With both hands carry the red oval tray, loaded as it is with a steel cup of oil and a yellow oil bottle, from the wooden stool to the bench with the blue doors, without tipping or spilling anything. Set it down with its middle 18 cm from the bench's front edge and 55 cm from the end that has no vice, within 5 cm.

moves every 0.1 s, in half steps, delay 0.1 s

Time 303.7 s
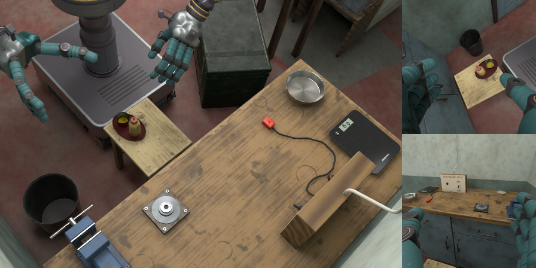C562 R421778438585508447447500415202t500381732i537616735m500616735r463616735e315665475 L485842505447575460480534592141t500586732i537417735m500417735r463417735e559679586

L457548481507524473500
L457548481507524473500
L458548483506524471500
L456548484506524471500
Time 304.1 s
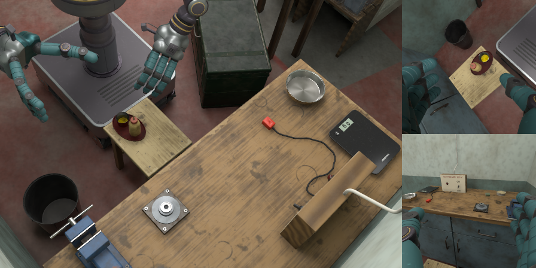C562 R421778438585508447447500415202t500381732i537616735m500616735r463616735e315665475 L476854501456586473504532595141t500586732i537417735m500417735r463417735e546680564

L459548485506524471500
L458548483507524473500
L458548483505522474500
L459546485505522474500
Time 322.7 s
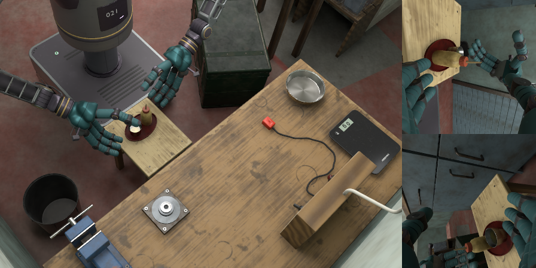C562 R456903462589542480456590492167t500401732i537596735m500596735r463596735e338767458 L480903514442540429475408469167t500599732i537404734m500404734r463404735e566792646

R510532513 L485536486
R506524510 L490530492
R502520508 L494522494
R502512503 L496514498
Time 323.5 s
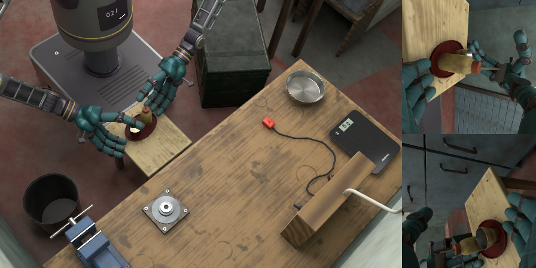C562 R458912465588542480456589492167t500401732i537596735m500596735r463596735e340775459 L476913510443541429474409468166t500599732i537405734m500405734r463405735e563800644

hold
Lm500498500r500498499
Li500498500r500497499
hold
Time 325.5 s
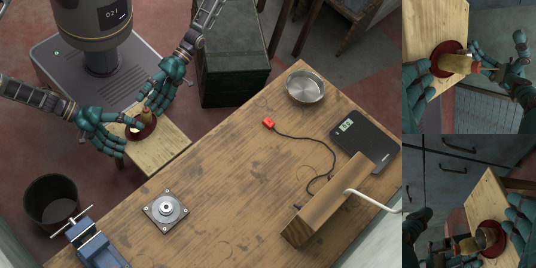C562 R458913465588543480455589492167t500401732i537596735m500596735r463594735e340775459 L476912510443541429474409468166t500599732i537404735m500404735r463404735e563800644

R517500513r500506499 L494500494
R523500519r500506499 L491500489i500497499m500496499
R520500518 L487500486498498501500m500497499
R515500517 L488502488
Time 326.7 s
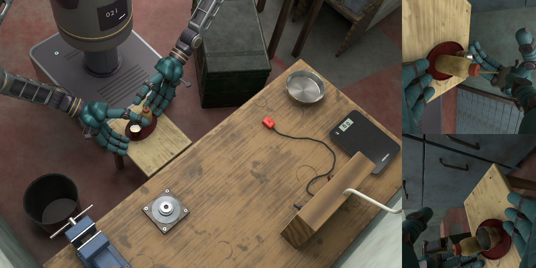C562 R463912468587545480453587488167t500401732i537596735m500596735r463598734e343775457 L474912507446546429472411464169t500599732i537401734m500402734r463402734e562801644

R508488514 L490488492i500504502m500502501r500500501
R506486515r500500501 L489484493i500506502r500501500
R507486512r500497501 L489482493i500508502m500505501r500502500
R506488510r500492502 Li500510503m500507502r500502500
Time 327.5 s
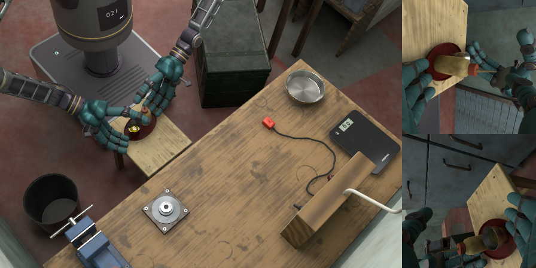C562 R463909469588544480453588489167t500401732i537596735m500596735r463603733e342773457 L474910507446544429473410465169t500599732i537401734m500402734r463404734e563800644

Rr500486503 Lm500507501
Rr500485503 Li500511502m500506502
Rr500484503
Rr500483503
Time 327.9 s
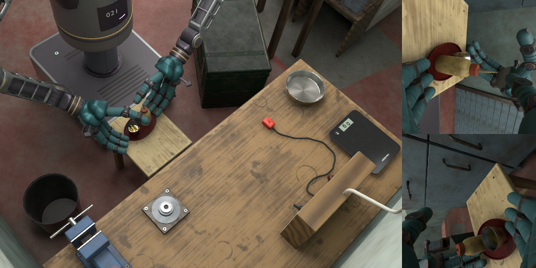C562 R463910469588544480453588489167t500401732i537596735m500596735r463601733e342773457 L474910507446544429473410465167t500599732i537403734m500404735r463404734e563800644

Rr500483503 Lm500506501
Rr500482503 Li500510502
Rr500482503
Rr500482503
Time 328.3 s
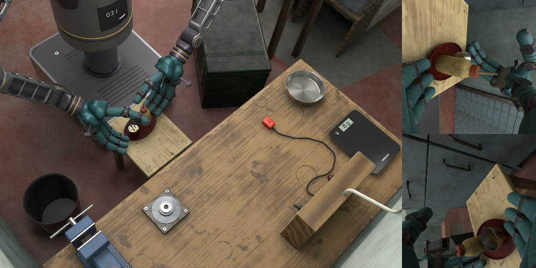C562 R463910468588544480453588488167t500401732i537596735m500596735r463599734e342773457 L474910507446545429473411465167t500599732i537404734m500404735r463404734e563800645

R510494513r500482503 L488492491
R511492515r500482502 Lm500505501
R511488515r500482502
R511488515r500481502
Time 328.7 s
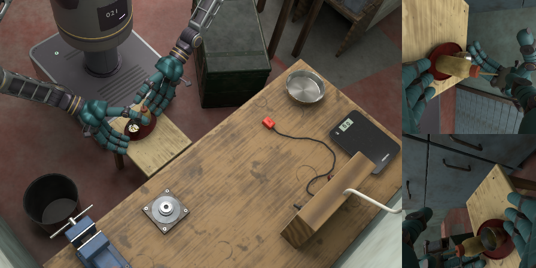C562 R463909469587544480453587488167t500401732i537596735m500596735r463597734e342773457 L474910507446545429472411464167t500599732i537404734m500404735r463404734e563800645

R510490513
R510492513 L488492491491504508500
hold
hold
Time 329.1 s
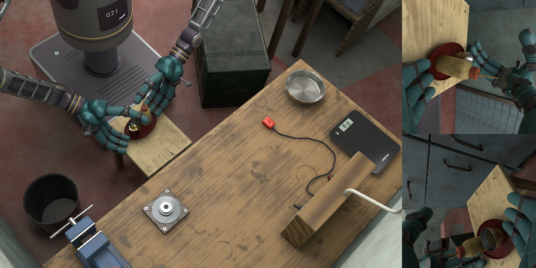C562 R463908468587544480453587488167t500401732i537596735m500596735r463595734e342772457 L475910507446545429473411464167t500599732i537404734m500404735r463404734e563800644

Rr500484503
L487490489
R511494515
hold
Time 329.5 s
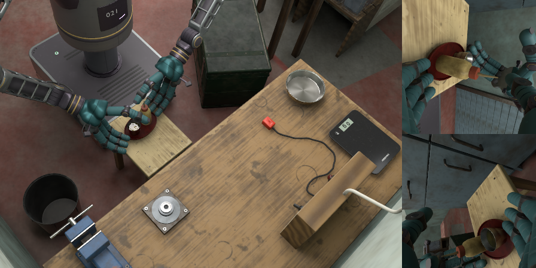C562 R463908468587544479453587488167t500401732i537596735m500596735r463595735e342772457 L475910507446545429473411464167t500599732i537403734m500404735r463404734e563800644

Lm500505500
Li500511503
hold
Lm500505501
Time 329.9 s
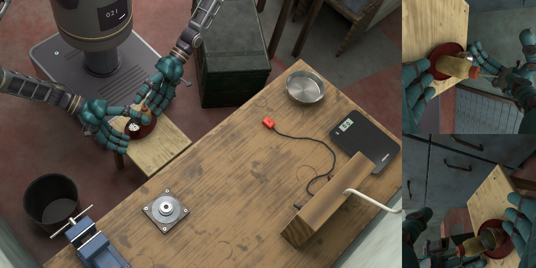C562 R463908468587544479453587488167t500401732i537596735m500596735r463595735e343772457 L474910507446545429472411464167t500599732i537402734m500404734r463404734e563800644

Rr500485502 Li500513503
hold
Li500514503
Lm500506502
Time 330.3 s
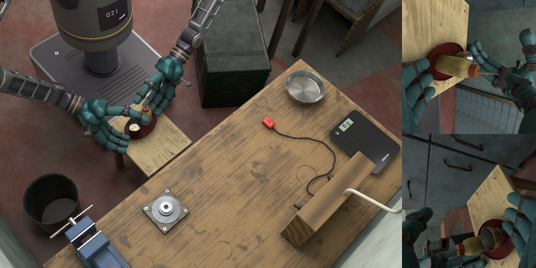C562 R463908468587544480453587488167t500401732i537596735m500596735r463595735e343772457 L475910507446545429472411464167t500599732i537402734m500403734r463404734e563800644

Li500515503
Rr500486502
hold
Li500515502
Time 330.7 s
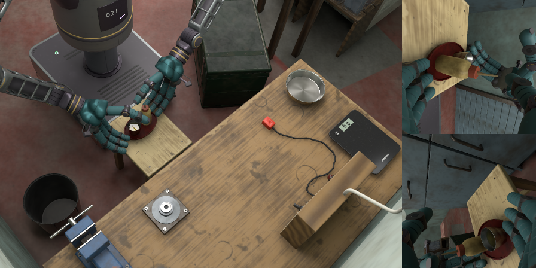C562 R463908468587544479453587488167t500401732i537596735m500596735r463595735e343772457 L475910507446545429472411464167t500599732i537402735m500403735r463404734e563800644

Li500516502
Lm500506501
Lm500506501
Rr500486501
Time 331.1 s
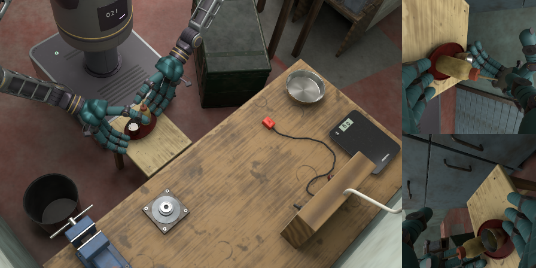C562 R463908468587544479453587488167t500401732i537596735m500596735r463596735e343772457 L475910507446545429472411464166t500599732i537405734m500404735r463404734e563800644

hold
Li500512503
hold
Rr500485502
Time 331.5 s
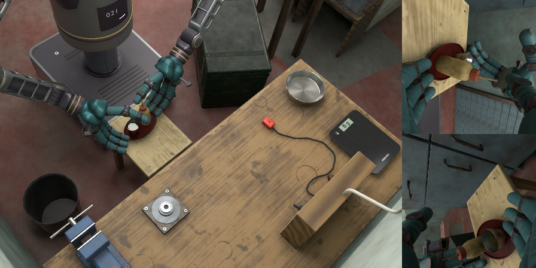C562 R463908468587544479453587488167t500401732i537596735m500596735r463597734e343772457 L475910507446545429472411464166t500599732i537405735m500405735r463404734e563800644

hold
Li500512502
hold
Lm500505500
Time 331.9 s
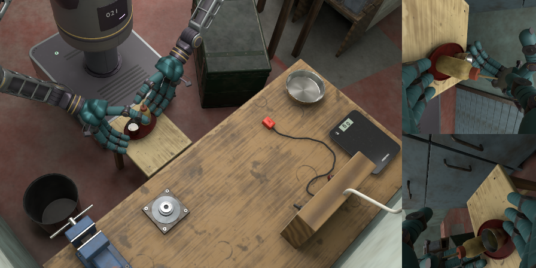C562 R463908468587544480453587488167t500401732i537596735m500596735r463597734e343772457 L475910507446545429472411464166t500599732i537405735m500405735r463404734e563800644

Rr500484503
Li500511502
Lm500504501
hold
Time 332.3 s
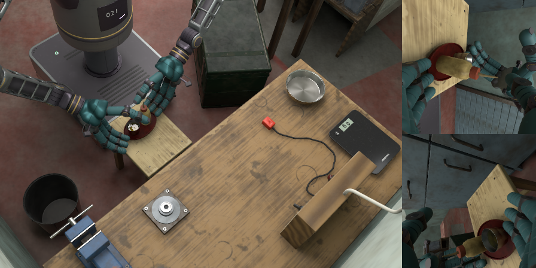C562 R463908469587544480453587488167t500401732i537596735m500596735r463597734e343772457 L475910507446545429472411464166t500599732i537405735m500405734r463404734e563800644

hold
Li500511502m500504501
Rr500483503
Li500511502
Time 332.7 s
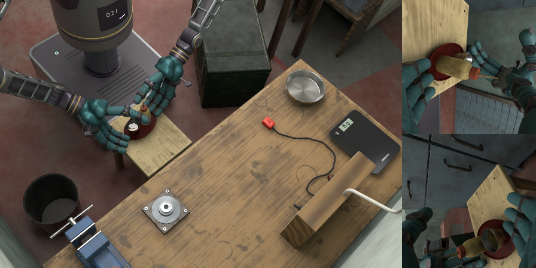C562 R463908469587544480453587488167t500401732i537596735m500596735r463597734e343772457 L475910507446545429472411464167t500599732i537404734m500404734r463404734e563800644

hold
Rr500483502
hold
hold
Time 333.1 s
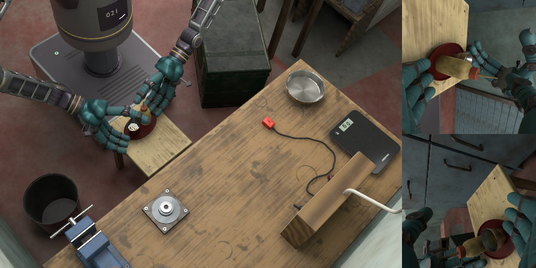C562 R463908468587544480453587488167t500401732i537596735m500596735r463596735e343772457 L475910507446545429472411464167t500599732i537404734m500404734r463404734e563800644

hold
hold
hold
hold
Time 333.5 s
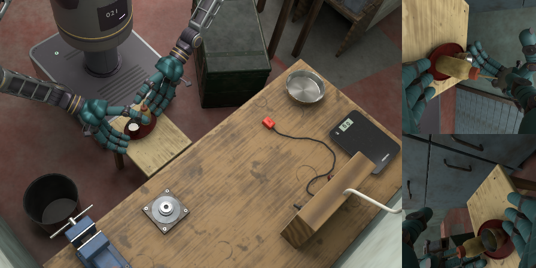C562 R463908468587544480453587488167t500401732i537596735m500596735r463596735e343772457 L475910507446545429472411464167t500599732i537404734m500404734r463404734e563800644

R508486514 L488484491492502507500i500511503m500504502
R508478514 L489476493492500507500
R509466511r500485502 L489464493491498508500
R509456511e489484502 L490454492490498506500m500506501
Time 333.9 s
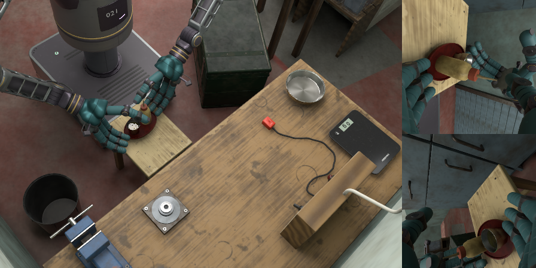C562 R463906469587544480453587488167t500401732i537596735m500596735r463595735e342769457 L475908507447545428473411463169t500599732i537403735m500402735r463404734e563800647

R509442511e487470501 L490438492490498506500i500512502m500507501
R508430509r500487502e488456500 L490424492
R510416508e488440500 L490412492491500508500
R511406510r500488501 L491404489
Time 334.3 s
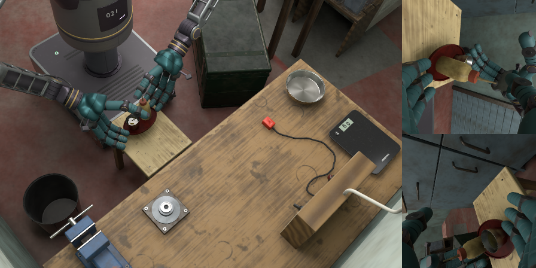C562 R463894468587545479453587489167t500401732i537596735m500596735r463594735e340756456 L475896507449545427474411463167t500599732i537405735m500403735r463404734e564795654

R511404510 L491402489
R512404509r500489501e486430508 L493400488m500507500
R514404508e488434512 L493400488i500509501
R513402506r500490502e490432515 L495400487i500508501
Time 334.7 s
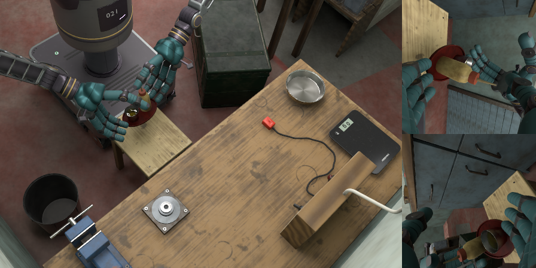C562 R463874468587545479452587489167t500401732i537596735m500596735r463594735e340736458 L475876506450545426474411463167t500599732i537406735m500404734r463404734e567782656

R515404505r500490502e489430518 L495402487
R518404503r500490502e489428520 L496400486i500506501
R518404503507498492500 L497400483490502506500
R519404501r500489501 L499402482i500506501
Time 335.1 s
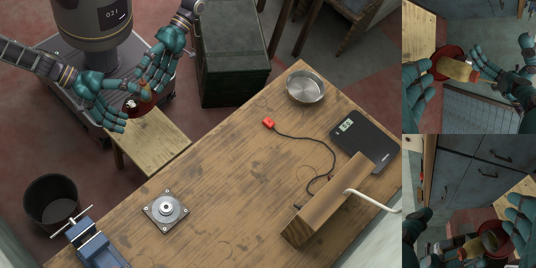C562 R465855467587545480452587489167t500401732i537596735m500596735r463596735e340715463 L477857505450545426475411463167t500599732i537406735m500404734r463404734e570767656

R521404500 L501402481i500505502m500506502
R523406496506500490500 L504402479490502506500
R528408493506498490500e496442533 L506404475491500508500
R532410488 L511406471i500506501
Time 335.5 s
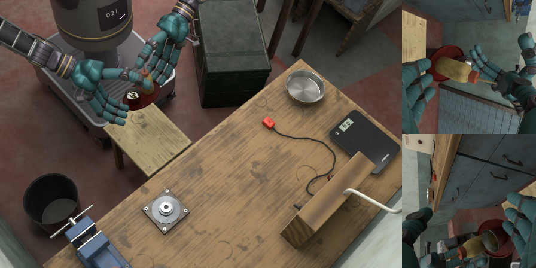C562 R468836464587545481453587488167t500401732i537596735m500596735r463596734e342695472 L479838502450545426475411463169t500599732i537404735m500402734r463404734e571749655

R535412484r500488502 L515408466490502506500
R539416480507500492500 L521412460489500504500m500509502
R545422474506498490500 L526418457
R551426468 L532424451490500506500m500510502
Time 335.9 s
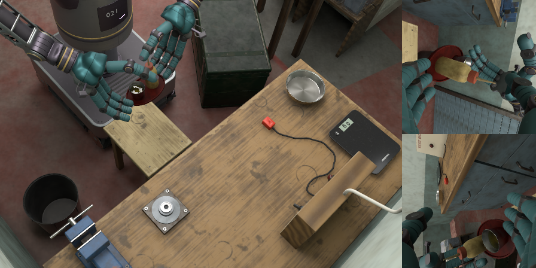C562 R474819457588545483453587487167t500401732i537596735m500596735r463597734e345681481 L485821496452545425476411462169t500599732i537404735m500402734r463404734e568726649

R556436461508500490500e509492504 L537432444m500511502
R561442458508500490500r500486503e510504494 L541440439491500505500
R563450454507500492500e516512484 L543448435490500503500
R568454453507500492500r500485503e518520476 L545456434490500503500m500512502
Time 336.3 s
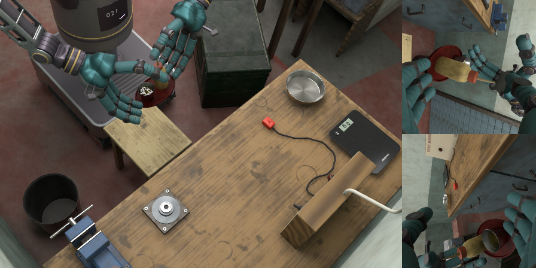C562 R484807446589544485454588486167t500401732i537596735m500596735r463599734e349677483 L495808485453545424477411462169t500599732i537404735m500402734r463404734e562705639

R569462451507500492500 L548464435
R570466450r500483502 L548470432490498503500m500513502
R570472450508502490500 L549474430
R572476449508502490500r500483502 L552478430491498505500
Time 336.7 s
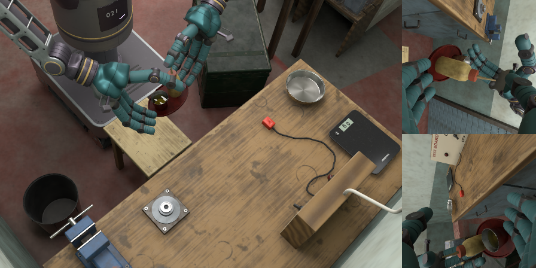C562 R497800433589543487455588484167t500401732i537596735m500596735r463598735e354681478 L507802472454545423477410462168t500599732i537404735m500403734r463404734e557697627

R572480449508502490500 L551480429491498505500
R574482448508502493500r500484502 L550484427490498503500
R574484448508502493500 L548486428490498503500
R575484449 L550488427
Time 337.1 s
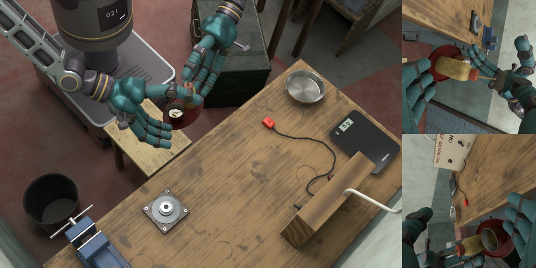C562 R511798418590542489456588483167t500401732i537596735m500596735r463596734e363687472 L520799458455544423478410461167t500599732i537405735m500404734r463404734e555696615

R575486449509502492500r500484502 L550490427490496503500m500512502
R575488449 L550490427
R575490449508504493500 L548492428m500512502
R575490449507504492500 L550492427490498503500m500512503
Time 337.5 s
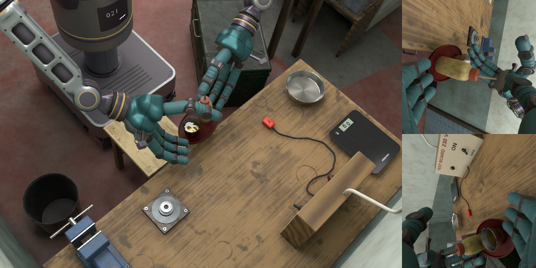C562 R524797404590542491457589483167t500401732i537596735m500596735r463596734e377693466 L534799444456544422479410461167t500599732i537405735m500404734r463404734e553699603

R575490449 L550494427i500505501
R575494449508504493500 L550496427
R576496448 L550498427490496503500i500504501
R576500451 L550502427
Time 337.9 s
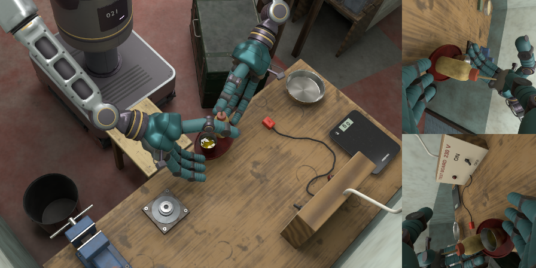C562 R538797390591542493458589482167t500401732i537596735m500596735r463595735e393702462 L547799430456545422479411461167t500599732i537405735m500404735r463404734e552707589

R571504454 L546506432
R565508460508506493500 L540508437
R556512469r500486502 L532514444
R549518476 L526518453i500503501m500511502
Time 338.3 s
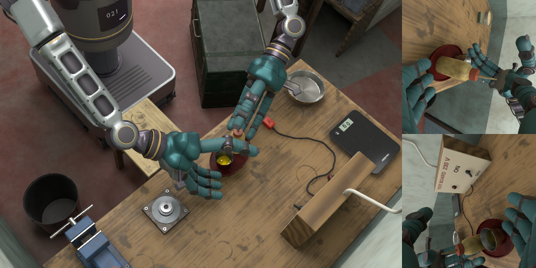C562 R550800377591542493458589482167t500401732i537596735m500596735r463595735e407713460 L559802418457545422479411460167t500599732i537405735m500404735r463404734e550718576

R539522487r500487502 L516522463
R530526496 L507524473
R522524506 L499522482
R516522512r500488502 L495516487
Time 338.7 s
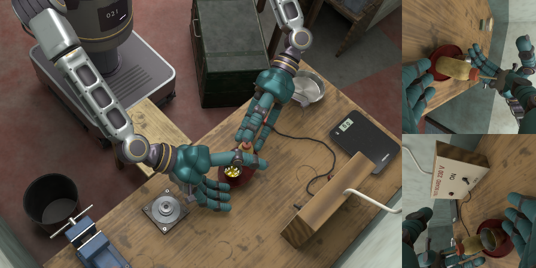C562 R556806372591541492458589482167t500401732i537596735m500596735r463595735e413722459 L564808412457545421479411460167t500599732i537404735m500404735r463404734e549728571

R513516514 L491510489i500503501m500511501
R511512515 L488508491
R512510516 L489506493
R510508517r500489502 L489502493
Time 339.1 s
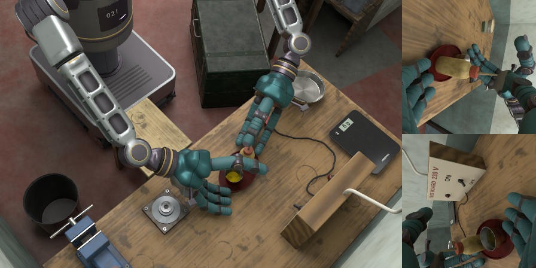C562 R556810371591541491458589482167t500401732i537596735m500596735r463594735e413725458 L565812411458544421480410461165t500599732i537404735m500405734r463404734e549730571

R511508519 L488500491m500509502
R513508518r500493502 L488500491
R513506518r500496501 Lm500509502
Rr500498501 Li500504500m500509502
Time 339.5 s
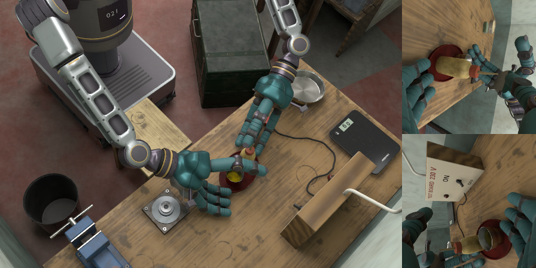C562 R556812371591541490458589482167t500401732i537596735m500596735r463588736e414726458 L565813411458544421480410461166t500599732i537403735m500405734r463404734e549731570

Rr500501500
Rr500502500 Lm500508502
Rr500503500
Rr500504500 Li500504501
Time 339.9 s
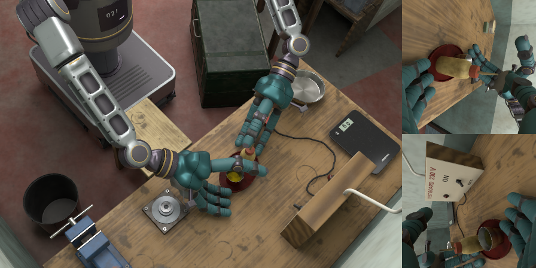C562 R556811371591541491458589483167t500401732i537596735m500596735r463589736e414726458 L565813411458544421480410460166t500599732i537404734m500405734r463404734e549731570

Rr500505500
R508504514r500506499 L491496496
R505502509r500507499 L494498501i500505501m500508502
R498502501r500508499 L499496505
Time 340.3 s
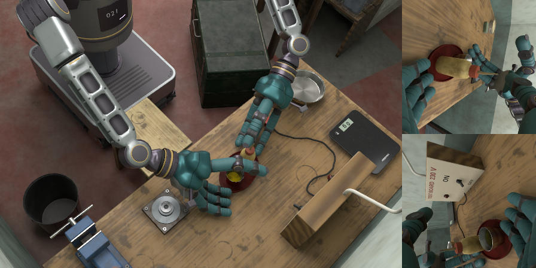C562 R556811370591541491458589483167t500401732i537596735m500596735r463591736e414727458 L565814412458544421480410461165t500599732i537404735m500406735r463404734e550731571

R493502495r500508499 L503494512m500506502
R484502488r500508498 L506492518m500504501
R476496486r500505498 L510490522i500498500m500502501
R468482484r500503499 L512480525i500497500m500499500
